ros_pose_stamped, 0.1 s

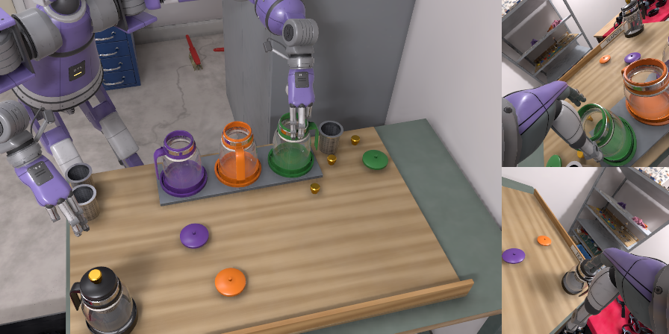R 531 -297 249, 0 0 -100, 100 0 0, 96, tips 15 -10 124, 24 104 125, 6 104 125, -10 40 66. L 609 306 179, 0 1 -100, -76 65 1, 96, tips 15 7 124, 24 -105 125, 6 -104 126, -10 -41 63. Base. Camera 1281 -475 1125, -49 46 -74, 68 73 0
right_pose: {position: {x: 0.5306, y: -0.2974, z: 0.2489}, orientation: {x: -0.708, y: -0.706, z: -0.001, w: 0.000}}
right_gripper: {position: 0.0960}
right_thumb: {thumb_x: 0.0152, thumb_y: -0.0099, thumb_z: 0.1237}
right_index: {index_x: 0.0243, index_y: 0.1040, index_z: 0.1249}
right_middle: {middle_x: 0.0063, middle_y: 0.1038, middle_z: 0.1254}
right_ring: {ring_x: -0.0103, ring_y: 0.0401, ring_z: 0.0658}
left_pose: {position: {x: 0.6094, y: 0.3064, z: 0.1793}, orientation: {x: -0.420, y: 0.907, z: 0.005, w: 0.001}}
left_gripper: {position: 0.0960}
left_thumb: {thumb_x: 0.0149, thumb_y: 0.0069, thumb_z: 0.1242}
left_index: {index_x: 0.0237, index_y: -0.1046, index_z: 0.1246}
left_middle: {middle_x: 0.0059, middle_y: -0.1038, middle_z: 0.1255}
left_ring: {ring_x: -0.0098, ring_y: -0.0411, ring_z: 0.0626}
base: {forward: 0.0000, left: 0.0000, turn_left: 0.000}

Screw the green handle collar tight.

right_pose: {position: {x: 0.5308, y: -0.2976, z: 0.2482}, orientation: {x: -0.708, y: -0.706, z: -0.001, w: 0.000}}
right_thumb: {thumb_x: 0.0153, thumb_y: -0.0101, thumb_z: 0.1241}
right_index: {index_x: 0.0243, index_y: 0.1041, index_z: 0.1252}
right_middle: {middle_x: 0.0063, middle_y: 0.1036, middle_z: 0.1254}
right_ring: {ring_x: -0.0103, ring_y: 0.0398, ring_z: 0.0655}
left_pose: {position: {x: 0.6095, y: 0.3049, z: 0.1793}, orientation: {x: -0.575, y: 0.818, z: 0.002, w: 0.002}}
left_gripper: {position: 0.0909}
left_thumb: {thumb_x: 0.0149, thumb_y: 0.0049, thumb_z: 0.1242}
left_index: {index_x: 0.0237, index_y: -0.1006, index_z: 0.1256}
left_middle: {middle_x: 0.0059, middle_y: -0.0998, middle_z: 0.1255}
left_ring: {ring_x: -0.0098, ring_y: -0.0409, ring_z: 0.0647}
base: {forward: 0.0000, left: 0.0002, turn_left: 0.000}
